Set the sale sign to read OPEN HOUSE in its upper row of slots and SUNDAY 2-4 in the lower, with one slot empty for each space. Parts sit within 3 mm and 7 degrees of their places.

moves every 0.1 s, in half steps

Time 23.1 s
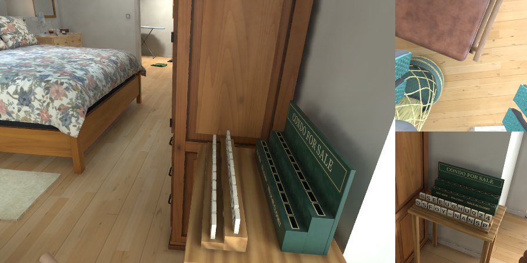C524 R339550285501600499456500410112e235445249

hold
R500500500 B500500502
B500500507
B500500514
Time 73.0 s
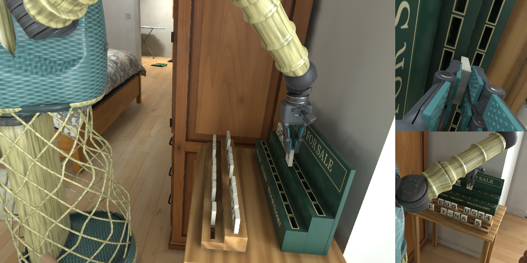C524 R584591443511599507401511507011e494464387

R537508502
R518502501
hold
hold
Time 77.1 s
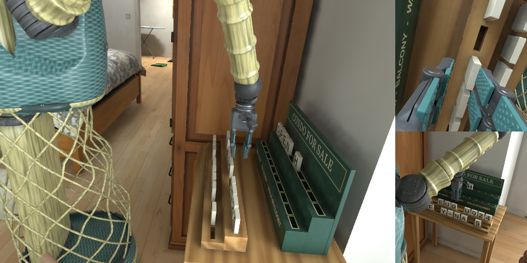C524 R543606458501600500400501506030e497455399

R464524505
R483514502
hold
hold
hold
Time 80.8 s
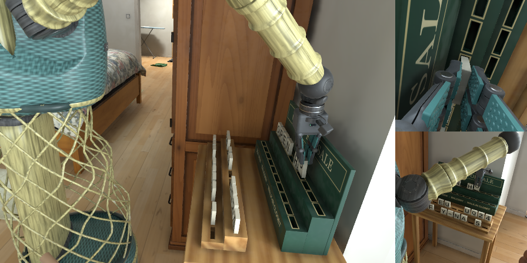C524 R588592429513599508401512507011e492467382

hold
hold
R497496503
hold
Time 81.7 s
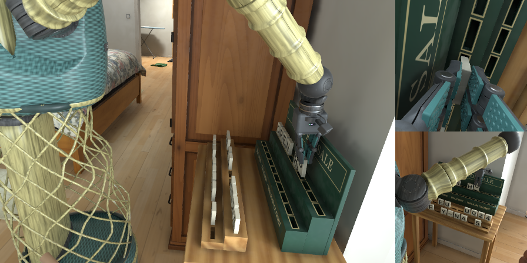C524 R588592430513599508401512507011e492467382

R501508504
R501510504
R499508502
R500506500
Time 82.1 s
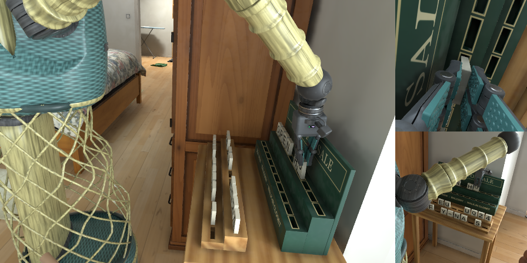C524 R588594430512599508401512507011e493468383

R499504498
R499504498498500499500
R501504502494500500500
R502504507491500502500
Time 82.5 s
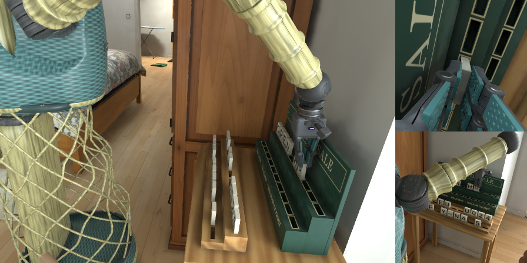C524 R588595430513599506401512507011e494468384

R502506507492500500500
R504508507492500500500
R505508505494500500500
R503508503494500498510
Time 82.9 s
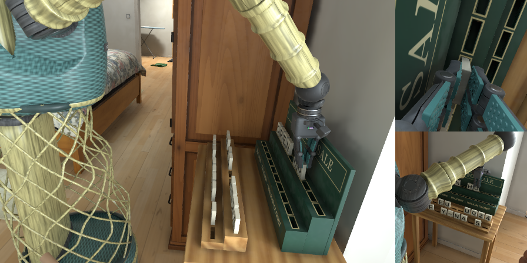C524 R589597431511599500401511506012e497468389

R501506502497500497508
R499504502
R499502502500500500500
hold
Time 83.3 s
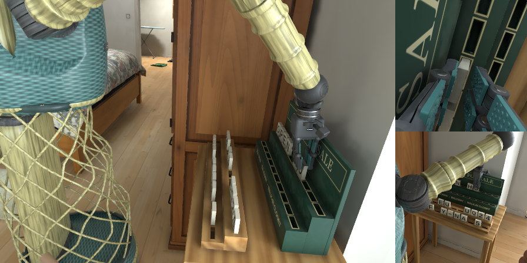C524 R589598431512599499401512506020e497467391

hold
hold
R498498499
hold
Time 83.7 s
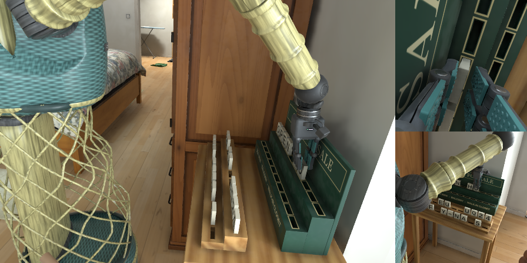C524 R589598431512599499401512506020e497467390

hold
hold
R498480501
R491464502
R470466502
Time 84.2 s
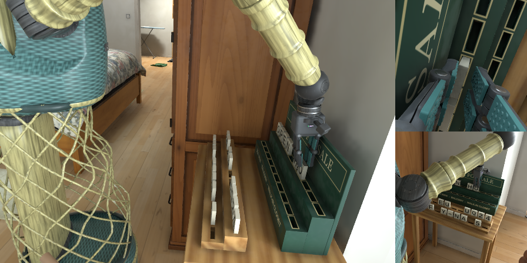C524 R589594431512599499401512506020e496465389

R448480502499500502510
R423502500500500506500e475474479
R407522499502500509500e475480477
R399532499501500511500
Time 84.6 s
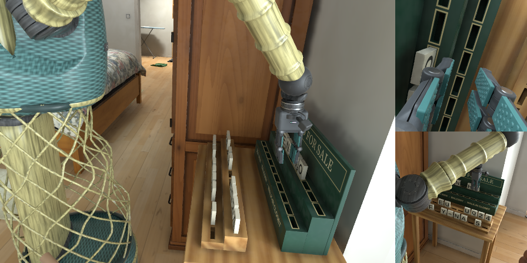C524 R573595431509600499401509506030e490459384

R398532501501500511500
R398530501501500511500
R401530500499500510500
R413532501500500508500
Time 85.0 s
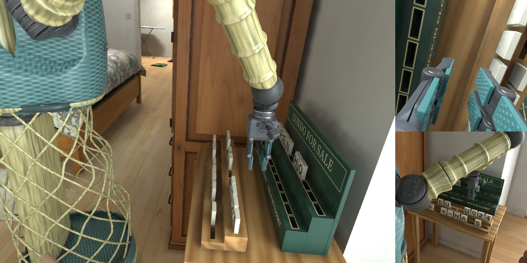C524 R551602431502600500400502506030e485457379

R427534503e495496496
R446530502
R464522503
R483512502
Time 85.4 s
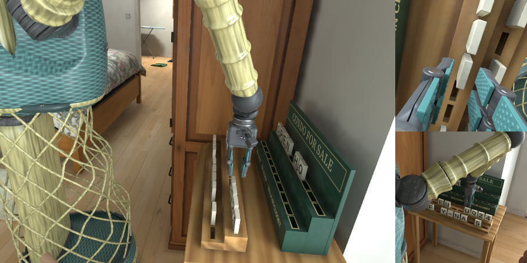C524 R538608432500600500400500506030e485457379

R496504501
hold
hold
R499520502
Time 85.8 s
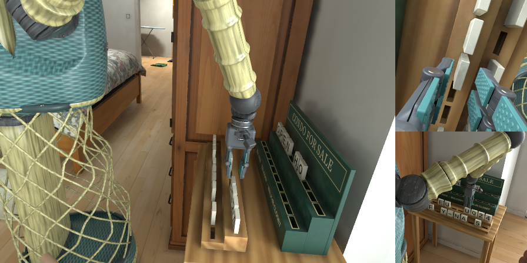C524 R538609432500600500400500506030e485457379

R499540502500500500492
R500540500
R502526501
R500510500
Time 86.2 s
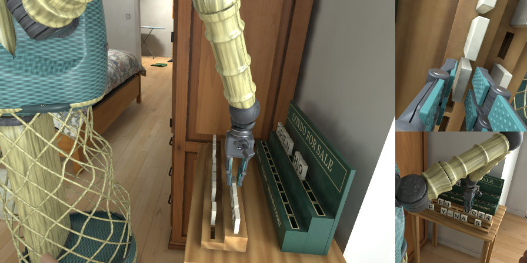C524 R538617431500600500400500506022e489462381

hold
R498498501500500500487
hold
hold
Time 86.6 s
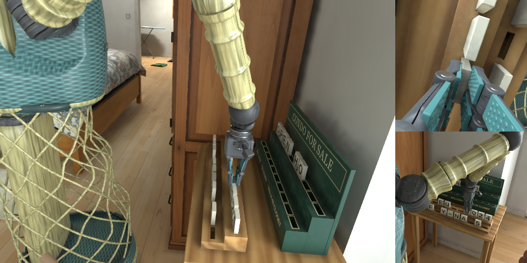C524 R538617432500600500400500506012e489462381

hold
R499498502500500500497
R499482502500500500505
R502460501
R508440500
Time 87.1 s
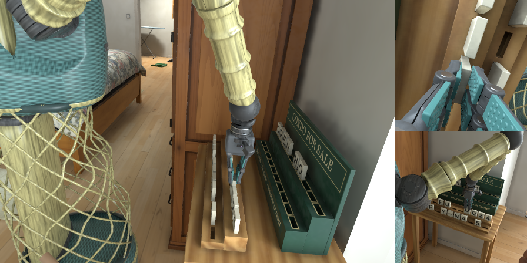C524 R538613432500600500400500506012e487460380

R517426498
R535424493501500498500e468468481
R552430483503500497500e470478479
R568448471504500493500
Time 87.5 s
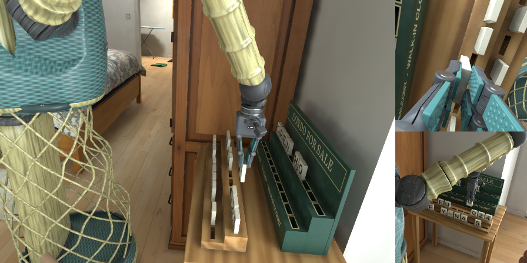C524 R545597430501600501400501505011e480454375

R579468461505500491500
R586478457505502491500
R588482460505502491500
R590488466505500489500
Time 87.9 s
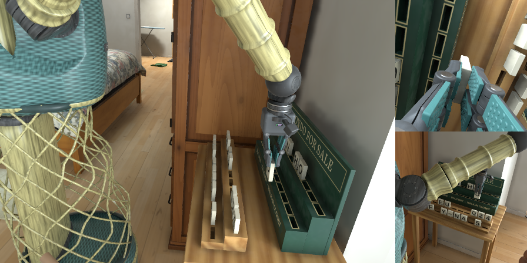C524 R564591420507600505400507507011e478459371

R590494475505500489500
R583502485
R572508493501500496500e534524526
R556508499
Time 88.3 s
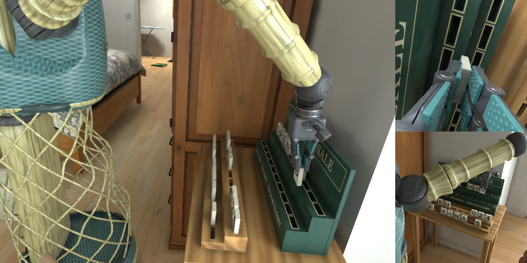C524 R582591416511599508401511507011e484466373

R539506502
R518502503
hold
R499498502
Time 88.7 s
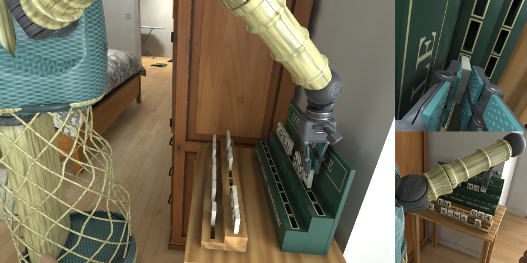C524 R587592416512599508401512507011e487468376

hold
R499500502
R499504504
R500508506
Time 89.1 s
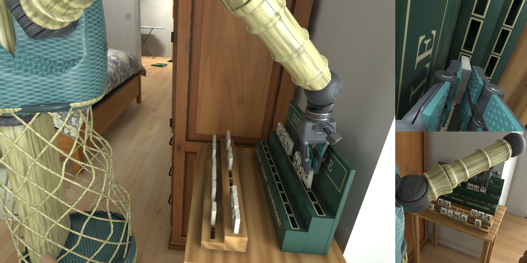C524 R587593416512599508401512507011e487469376

R500508506
R499508504
R498506501501500498500
R499504498
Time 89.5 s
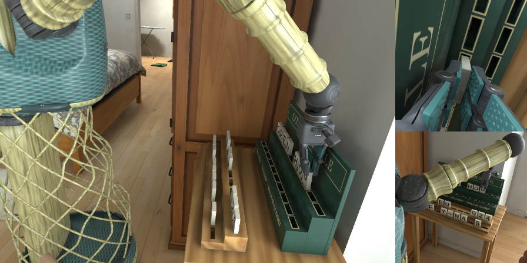C524 R587594417513599508401512507012e488470376

R499504498498500499500
R501506502494500500500
R502506507492500500500
R504506507492500500500
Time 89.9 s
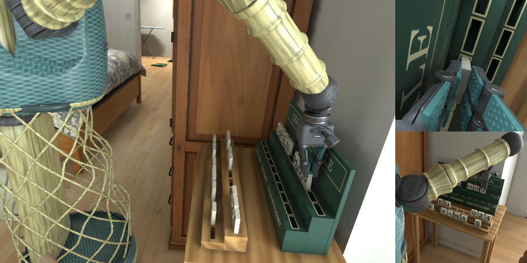C524 R588596417512599504401512506012e490469378

R504506507492500500500
R503508505494500500500
R503508503496500499510
R503506503496500499508
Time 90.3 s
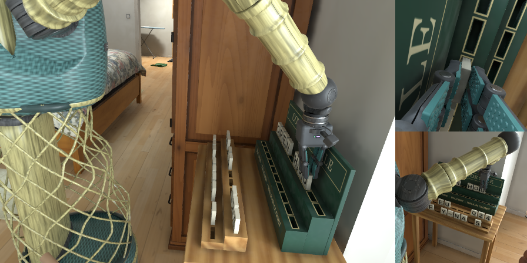C524 R588598418512599499401512506019e492468382

R501504502
hold
hold
hold
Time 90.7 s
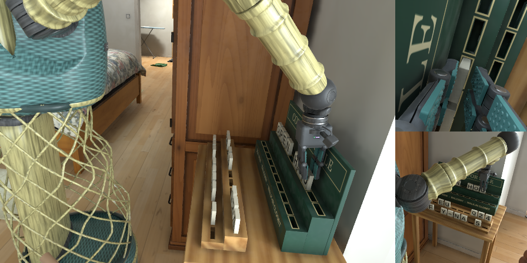C524 R589598418512599499401512506020e493468383

hold
hold
R496480501
R493462504
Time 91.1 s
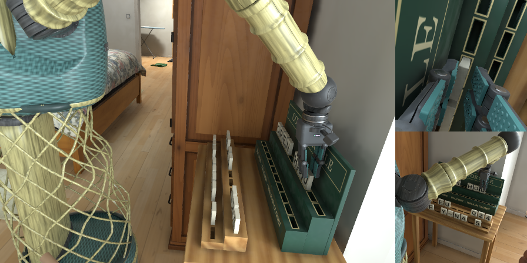C524 R588595418512599499401512506020e492467383

R481462524
R468476547500500500510
R460494572501500502500e505468526
R450510586501500504500
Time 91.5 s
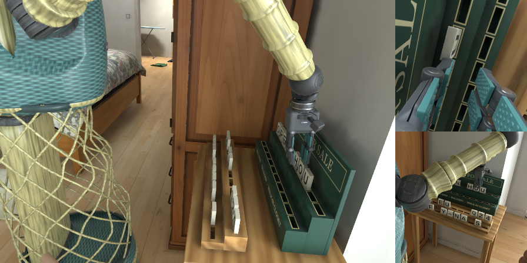C524 R581592430512599500401512506030e491461385

R446516593499500504500
R445518595499500504500
R445518595500500506500
R445518595e524484556
